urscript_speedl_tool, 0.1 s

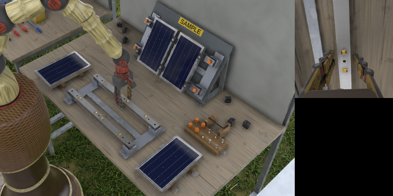R -117 1423 1328, 0 100 0, 75 0 66, 50. Base. Camera 1475, 0 73 69, 100 0 0

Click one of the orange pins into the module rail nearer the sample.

speedl(in_tool([-0.001, 0.001, -0.120, 0.00, 0.00, 0.00]), a=5)
rq_move(159)
set_base([0.000, 0.000, 0.00])
